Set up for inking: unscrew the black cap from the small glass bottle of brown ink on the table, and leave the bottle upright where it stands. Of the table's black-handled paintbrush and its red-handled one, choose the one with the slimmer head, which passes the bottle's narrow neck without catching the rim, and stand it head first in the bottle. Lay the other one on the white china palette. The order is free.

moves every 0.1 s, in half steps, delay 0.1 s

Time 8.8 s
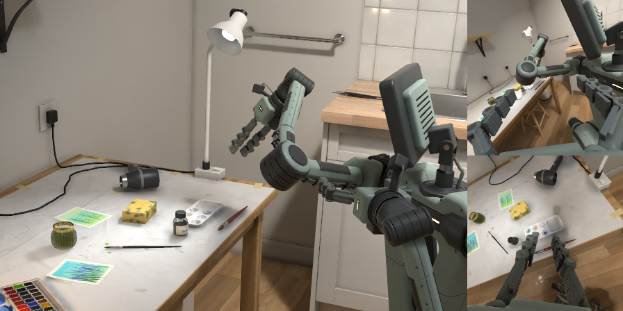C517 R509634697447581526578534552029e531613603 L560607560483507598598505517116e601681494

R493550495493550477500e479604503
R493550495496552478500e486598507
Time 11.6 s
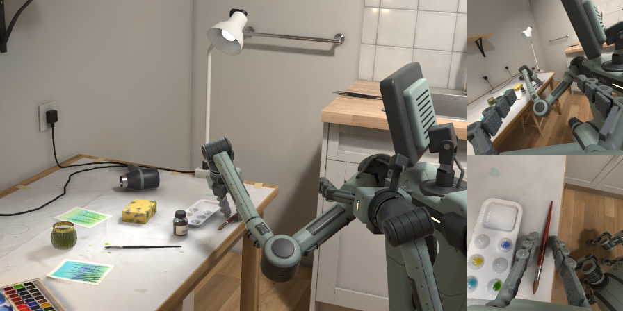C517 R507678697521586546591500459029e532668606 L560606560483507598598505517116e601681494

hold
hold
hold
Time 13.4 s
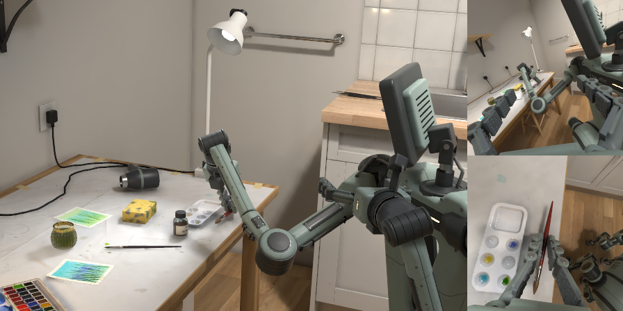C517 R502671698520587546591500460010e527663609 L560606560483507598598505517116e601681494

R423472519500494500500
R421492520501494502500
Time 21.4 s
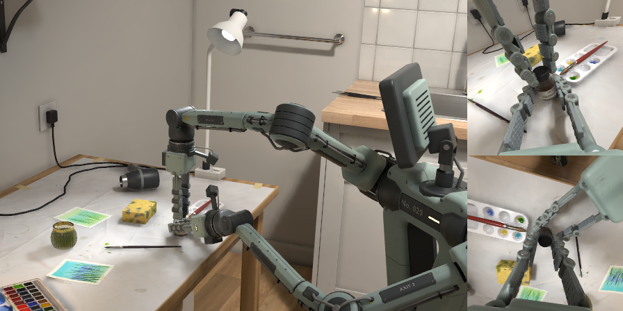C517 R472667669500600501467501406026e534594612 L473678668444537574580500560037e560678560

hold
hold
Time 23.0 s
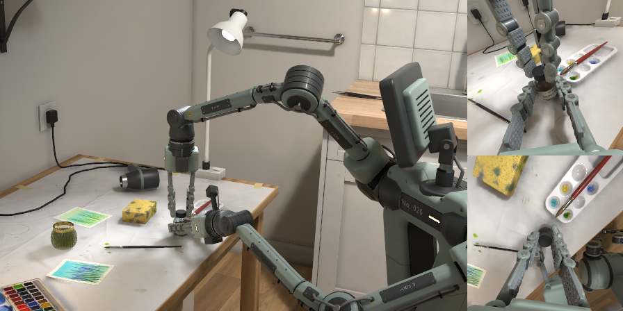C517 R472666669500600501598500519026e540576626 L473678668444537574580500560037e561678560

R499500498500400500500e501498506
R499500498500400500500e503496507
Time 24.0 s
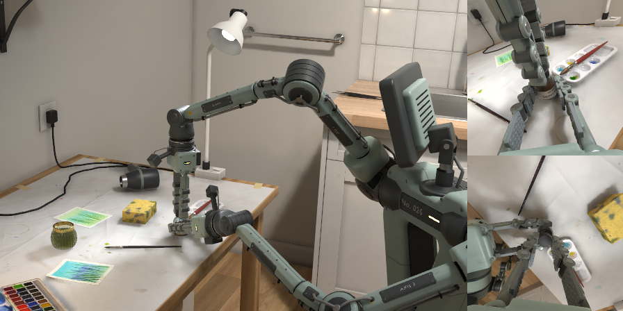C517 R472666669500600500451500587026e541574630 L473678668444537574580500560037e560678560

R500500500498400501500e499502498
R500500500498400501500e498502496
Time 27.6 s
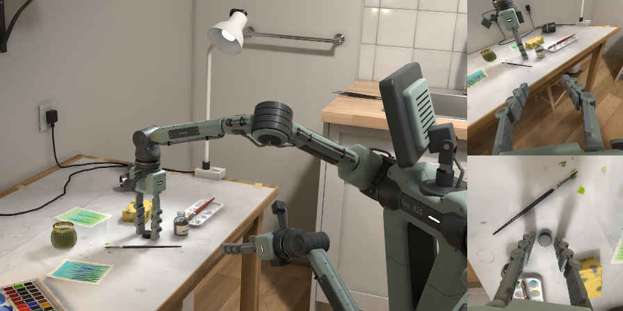C517 R452679664500600500423500563040e525596626 L510669623444537574580500560071e583689515

hold
R499480498499512507500
R499462494495524518500
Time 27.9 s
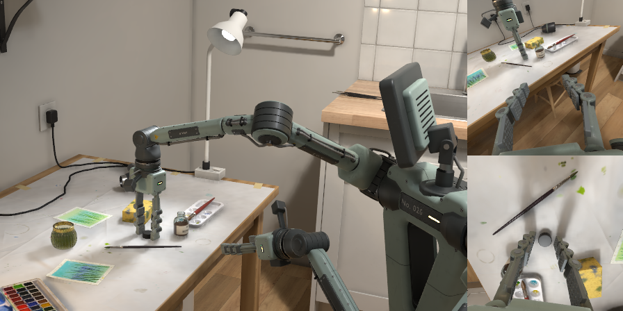C517 R452679664500600500423500563040e525596626 L510669623444537574580500560071e583689515

R504450485492538526500
R504452476488548530485
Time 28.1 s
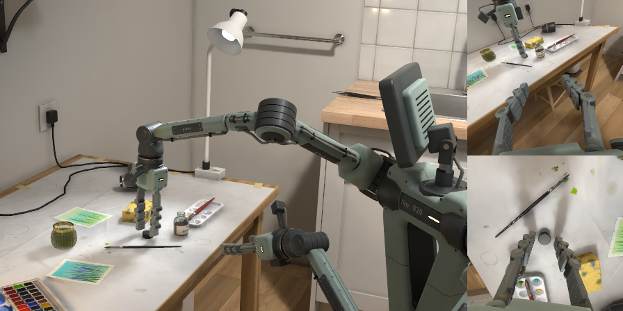C517 R452673663490600498431495573040e530591622 L510669623445537574580500560070e583689515

R506462462485550534500e563460455
R508476452481550535500
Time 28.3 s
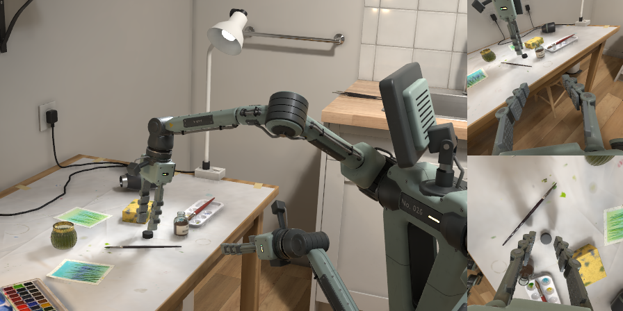C517 R452668660477597496448491585040e537586617 L510669623445537574580500560071e583689515

R508496447478550533500
R505516449476544529500 L499500498
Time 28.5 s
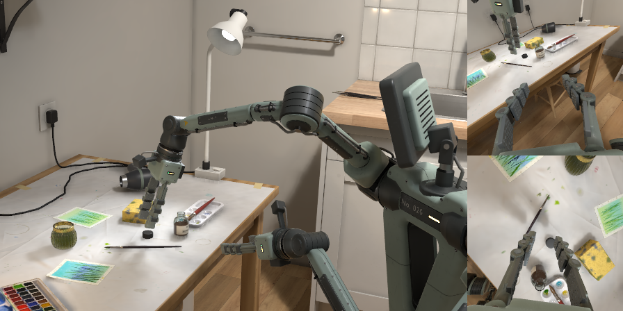C517 R453666654463593495466492594037e544584611 L510669623445537574580500560071e583689515

R501532464483530519500
R499536479491516509500
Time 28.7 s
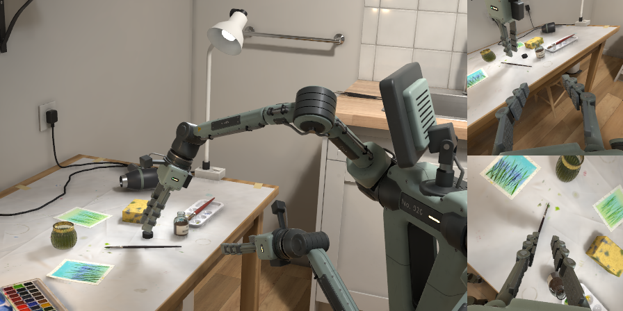C517 R453668650455589493479497598025e547584608 L510669623445537574580500560071e583689515

R499524489
hold
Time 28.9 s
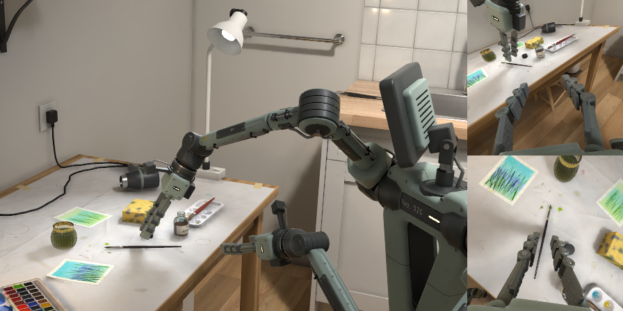C517 R453673647451587493487500599025e547585606 L510669623445537574580500560070e583689515

R500500500
hold
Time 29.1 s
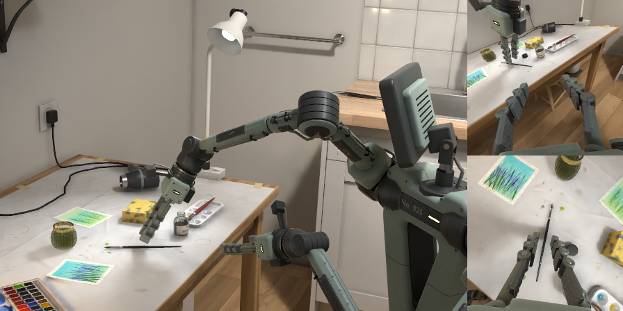C517 R453673647451587493486500599025e547585606 L510669623445537574580500560071e583689515

hold
hold
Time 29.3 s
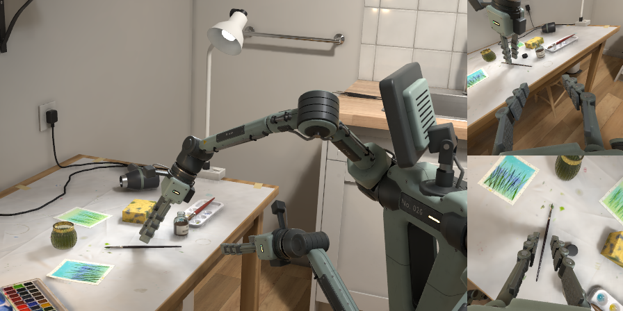C517 R453673647451587493486500599025e547585606 L510669623444537574580500560071e583689515

R500502500
R500508500
R501512502498502501500
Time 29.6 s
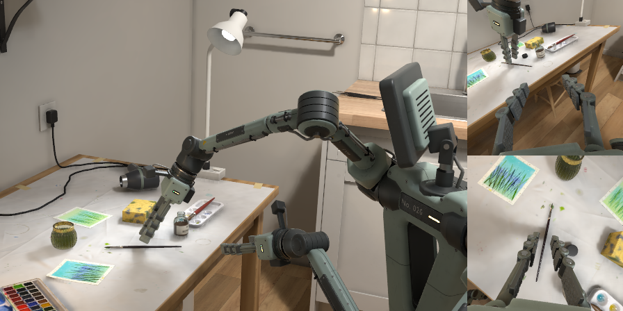C517 R453674647451587493486500599025e547586606 L510669623444537574580500560071e583689515

R499512503
R499510503
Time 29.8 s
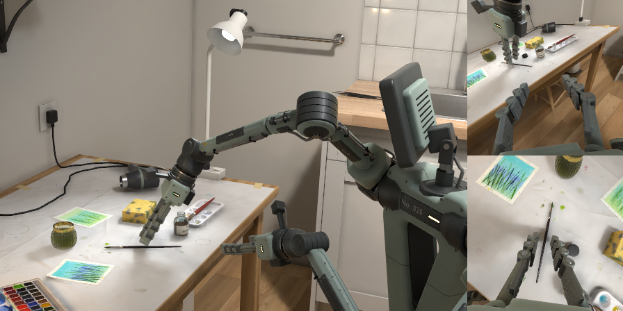C517 R453675647451587493487501599025e546586607 L510669623445537574580500560071e583689515

R498510501
R501512502500502500500
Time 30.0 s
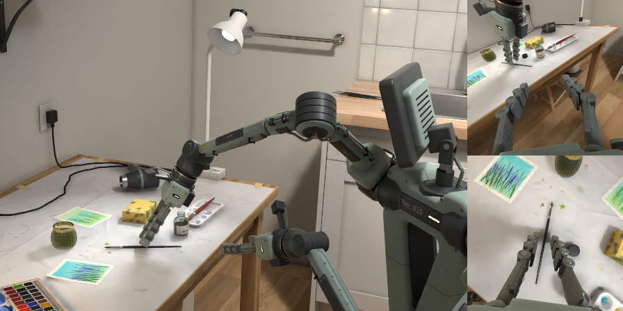C517 R453676647451587493487500599025e546586607 L510669623445537574580500560071e583689515

R500512500
R500512500
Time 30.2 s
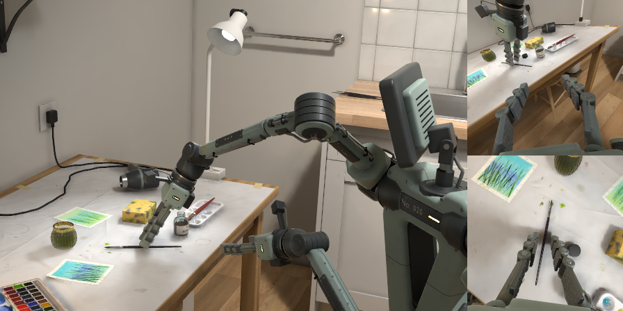C517 R453677647450587493488501599025e545586607 L510669623445537574580500560071e583689515

R500510500
R500510500
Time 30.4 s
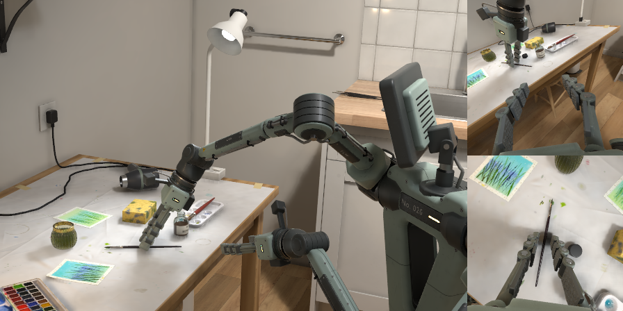C517 R453678647450587493488500599025e545587607 L510669623444537574580500560071e583689515

R500500500
hold
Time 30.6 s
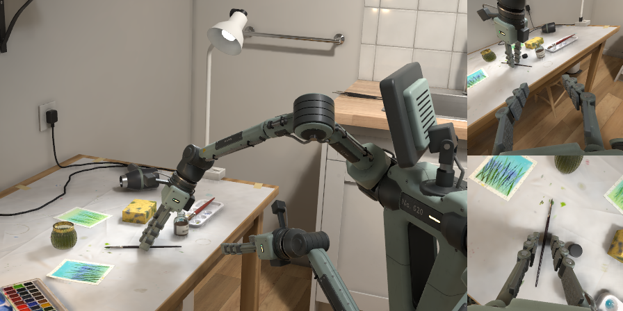C517 R453678647450587494488500599025e545587607 L510669623444537574580500560070e583689515

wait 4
R500500500500500500475
hold
R500502500
hold
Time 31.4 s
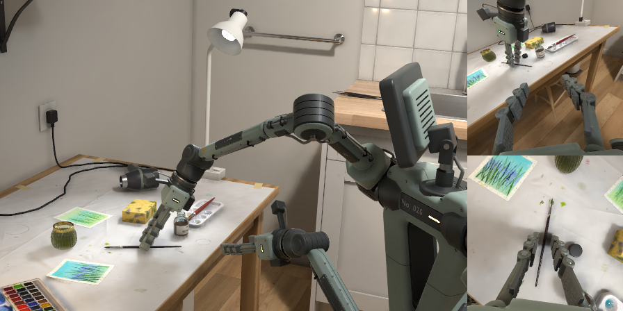C517 R453678647451587494488500599025e545587607 L510669623445537574580500560070e583689515

hold
hold
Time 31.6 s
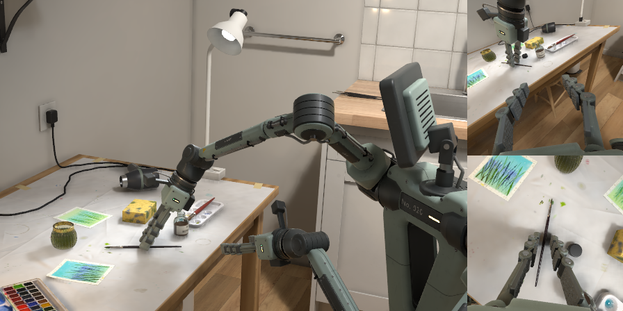C517 R453678648450587494488500599018e545587607 L510669623445537574580500560070e583689515

hold
hold
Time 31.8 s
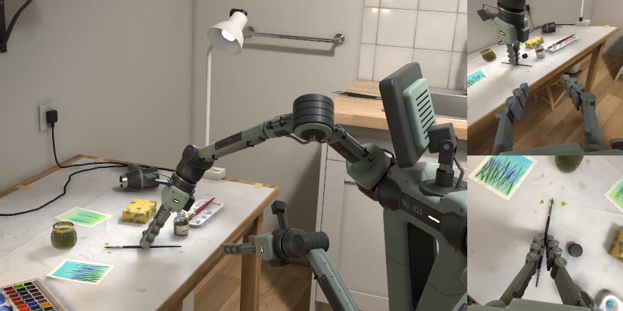C517 R453679647451587494488500599005e545587607 L510669623445537574580500560070e583689515

hold
hold
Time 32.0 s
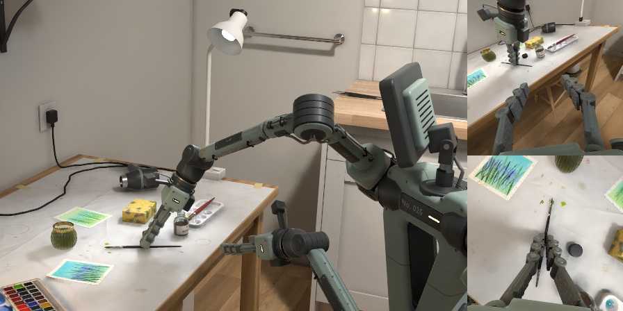C517 R453679647451587494488500599004e545587607 L510669623445537574580500560071e583689515

hold
hold
R500476500
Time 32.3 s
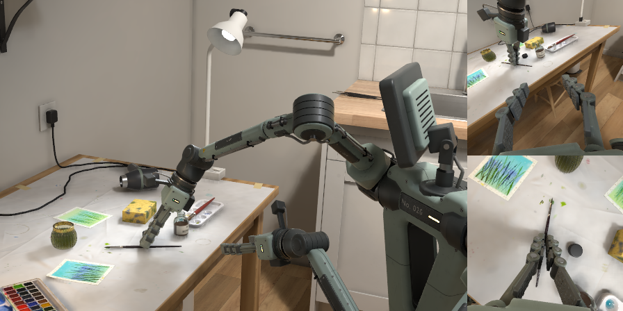C517 R453679647451587494488500599004e545587607 L510669623445537574580500560071e583689515

R500450500498502501500
R504432503488514499500
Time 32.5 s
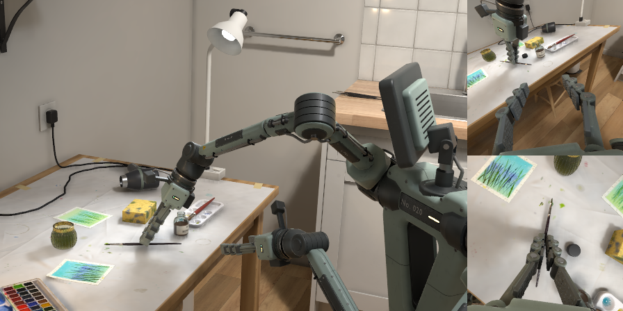C517 R453675647450587493488501599004e546587607 L510669623445537574580500560071e583689515

R508430507475530499500
R510440511463544496500
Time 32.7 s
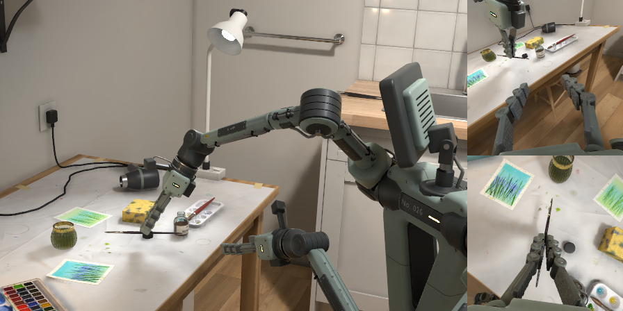C517 R453667648450586492496507600004e548584607 L510669623445537574580500560070e583689515

R510454511453554494500
R509464514448558494500e504470531
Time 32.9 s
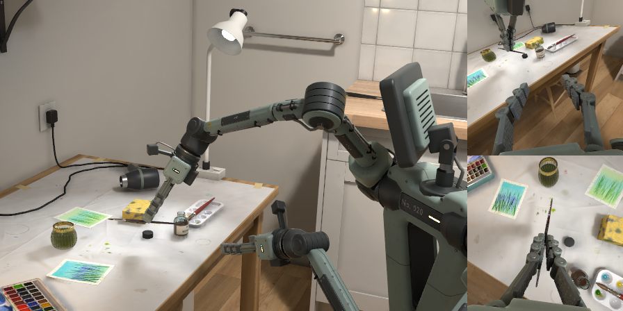C517 R455661649450585488514522596004e550581608 L510669623445537574580500560070e583689515

R511466515447558492500
R513464514448556489500
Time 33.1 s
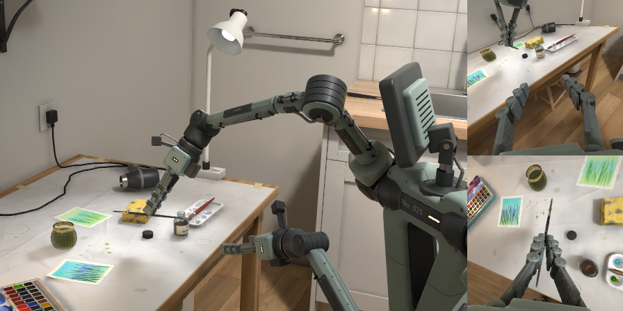C517 R456657651448584482536540584004e550578611 L510669623445537574580500560071e583689515

R514466515447556486500
R515468517448556485500
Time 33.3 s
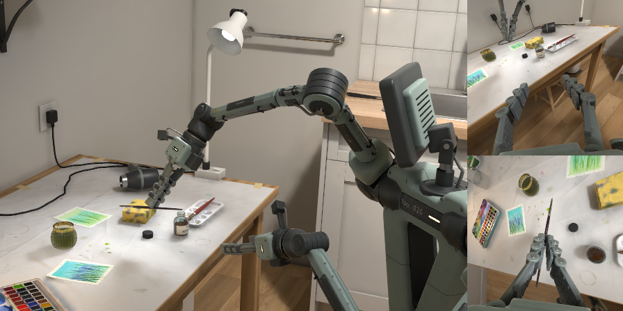C517 R457653652448582477554553565004e551575614 L510669623445537574580500560071e583689515

R516468519448554483500
R516468519447552481500
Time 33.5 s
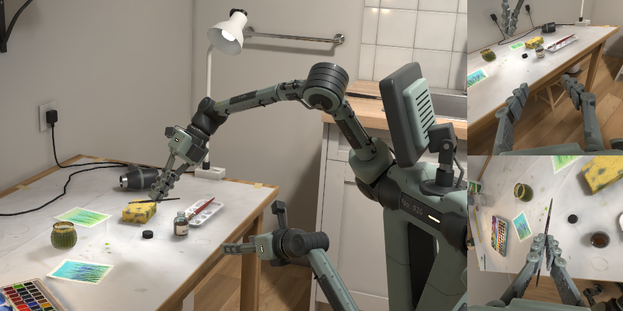C517 R459650654447580472569560540004e552573617 L510669623445537574580500560071e583689515

R517470521446552479500e504476540
R517472521447552477500e506476539
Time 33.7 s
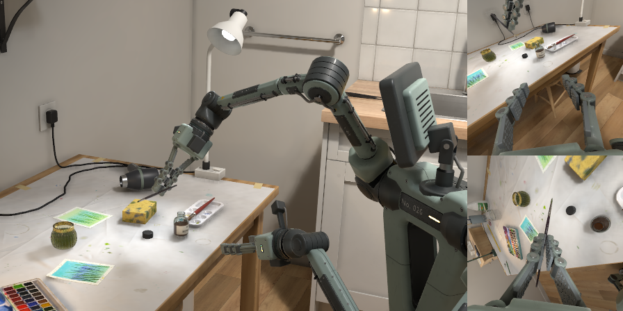C517 R461646656446577466579560513004e552570621 L510669623445537574580500560070e583689515

R518472520448550474500
R519474522447550472500
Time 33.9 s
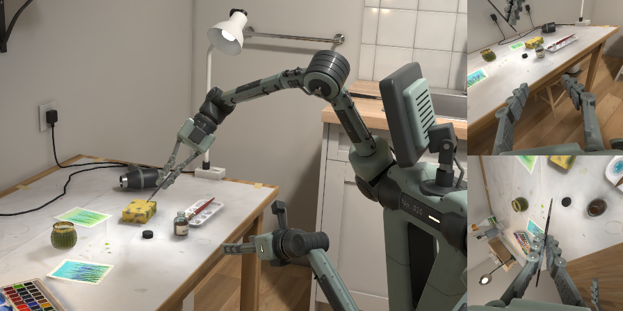C517 R463642659446574460584550478004e553567627 L510669623445537574580500560071e583689515

R520476524446548470500
R521480525448546470500
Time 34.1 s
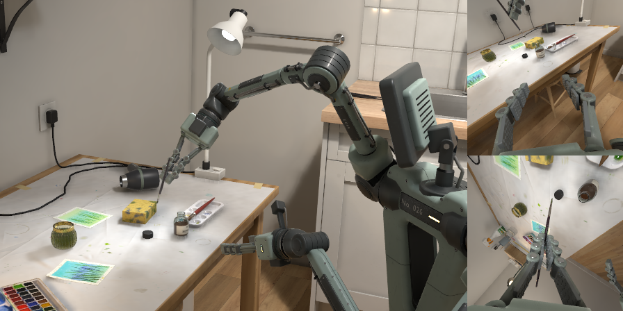C517 R466639662446571455582533454004e553565631 L510669623445537574580500560071e583689515

R521486525450542470500
R521498525463532478500
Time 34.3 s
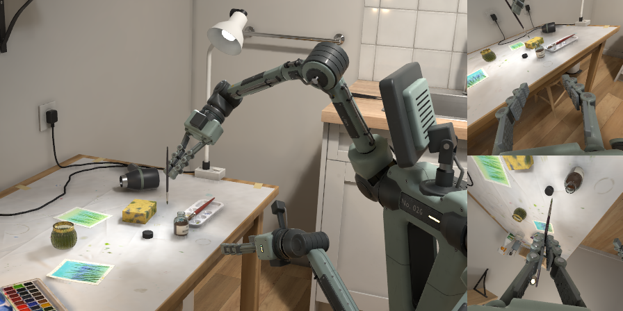C517 R468638664446569452578518440004e553564633 L510669623445537574580500560070e583689515

R517508523475522485500e499492529
R510506511487510491500e501496520
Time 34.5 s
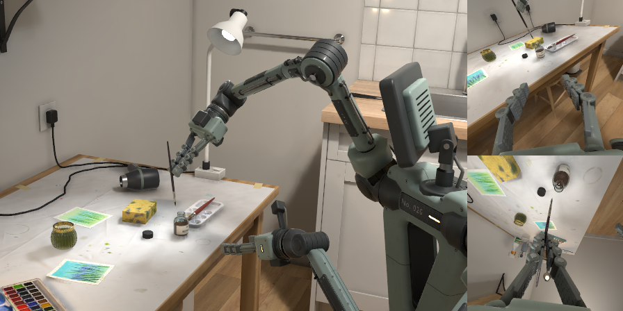C517 R470638667446566449571505430004e552564637 L510669623445537574580500560071e583689515

hold
R500500500
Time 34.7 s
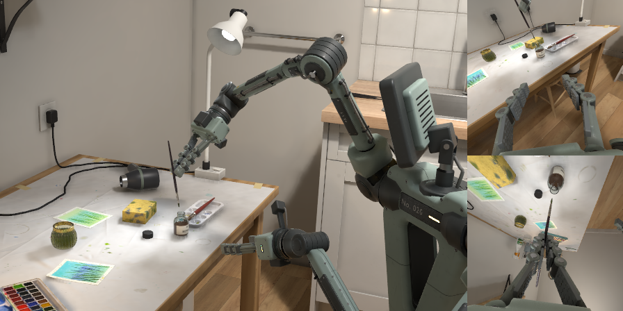C517 R471639668446566447570500428004e552563639 L510669623445537574580500560070e583689515

hold
R500504500
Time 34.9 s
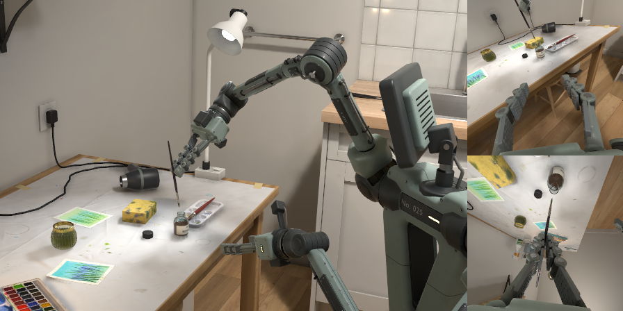C517 R471639668446566448570500428004e552563639 L510669623445537574580500560071e583689515

R503514501
R504526505
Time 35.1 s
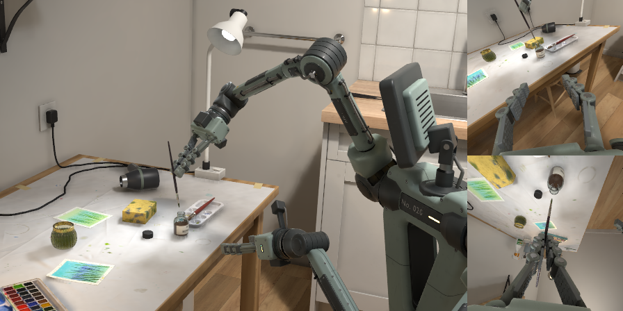C517 R471640668446566448570500428004e552563639 L510669623445537574580500560070e583689515

R505534506
R507538505
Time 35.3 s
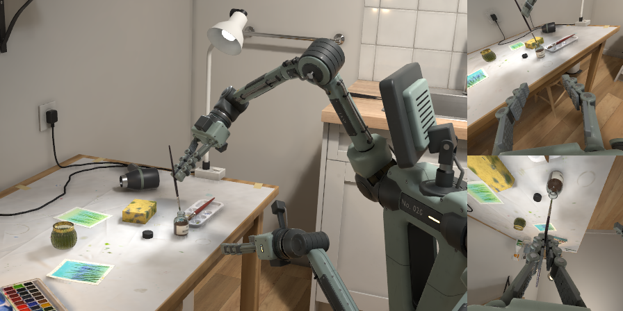C517 R471643668446566448570500428004e551564640 L510669623445537574580500560070e583689515

R507538505
R505536506
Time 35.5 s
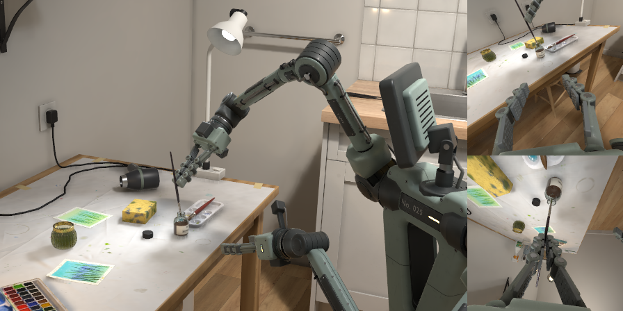C517 R472648669446566447570500428004e549565642 L510669623445537574580500560071e583689515

R504536505
R506532504
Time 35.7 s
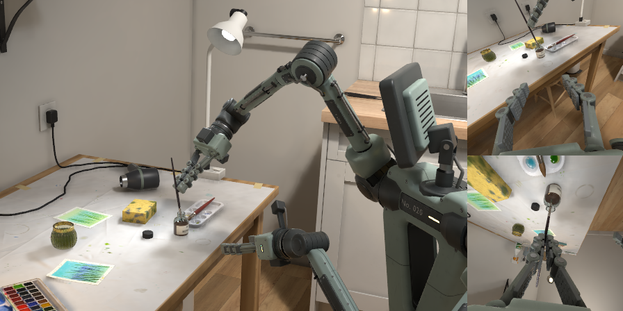C517 R473651670446566448570500428004e548565642 L510669623445537574580500560071e583689515

R504526505
R504522503
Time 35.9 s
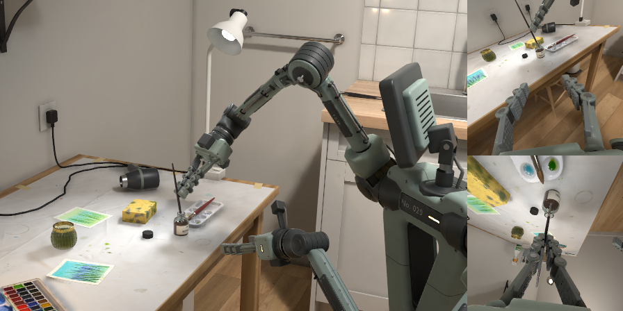C517 R473655670446566448570500428004e545567644 L510669623445537574580500560071e583689515

hold
hold
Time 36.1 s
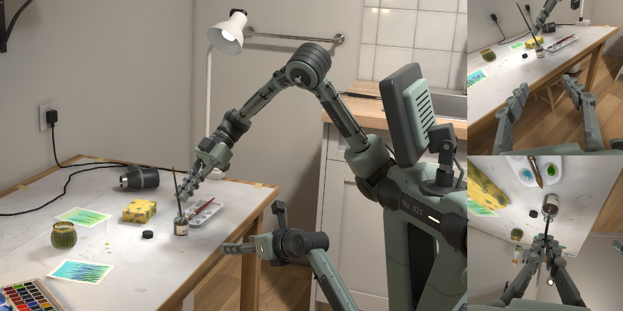C517 R474657670446566448570500428004e545567644 L510669623445537574580500560070e583689515

hold
hold
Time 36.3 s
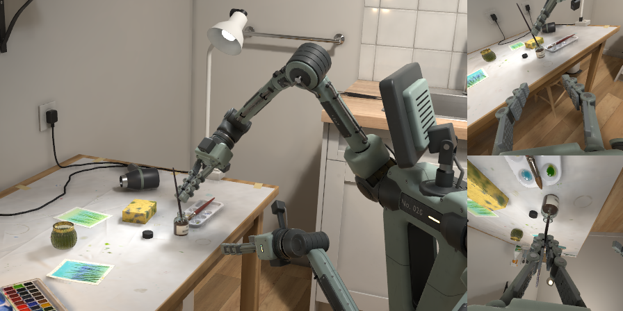C517 R474656670446566448570500428004e544567644 L510669623445537574580500560071e583689515

R500500500500500500539
hold
hold
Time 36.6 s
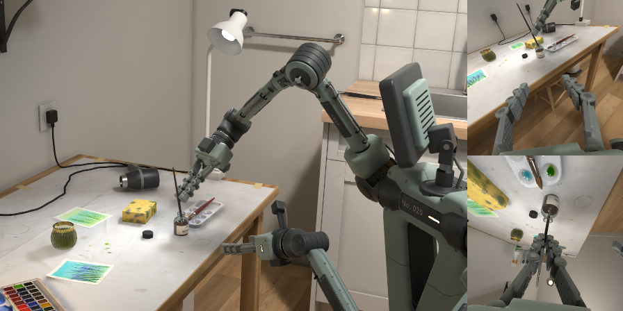C517 R474656670446566448570500428004e545567644 L510669623445537574580500560071e583689515

hold
hold
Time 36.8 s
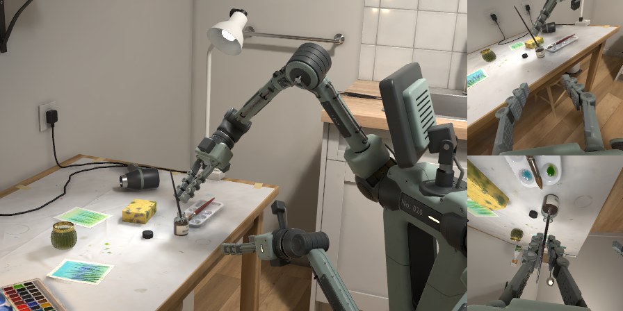C517 R474656670446566448570500428017e545567644 L510669623445537574580500560071e583689515

hold
hold
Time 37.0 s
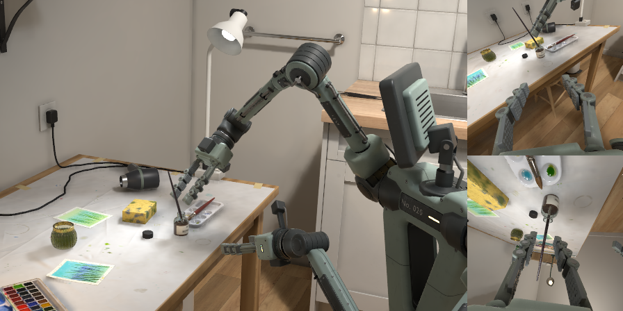C517 R474656670446566448570500428043e545567644 L510669623445537574580500560071e583689515

hold
R502498504500500500515
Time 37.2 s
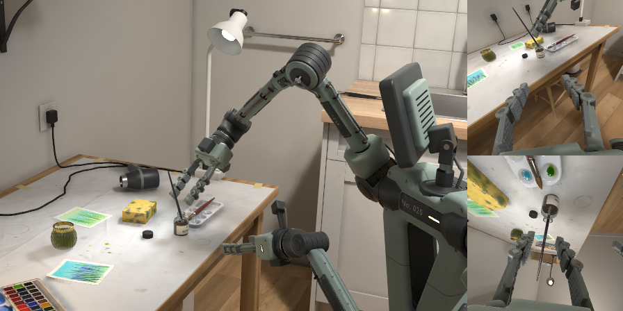C517 R474656670446566448570500428045e545567644 L510669623445537574580500560071e583689515

R513486514e513488509
R525468526
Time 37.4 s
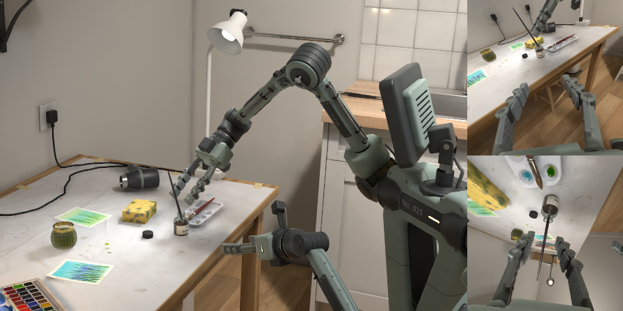C517 R475655671446566448570500428046e546566645 L510669623445537574580500560070e583689515

R540448538
R549432547
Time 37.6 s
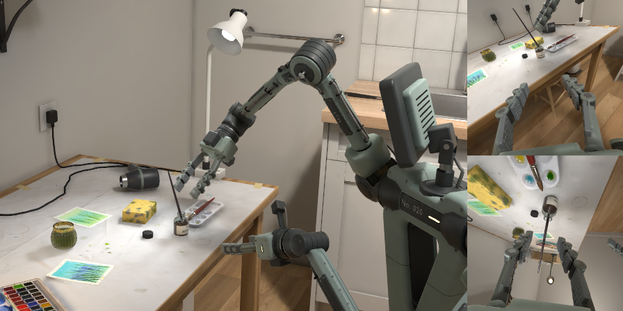C517 R478651674446566448570500428058e547565645 L510669623445537574580500560070e583689515

R549424547
R542424542e521488492
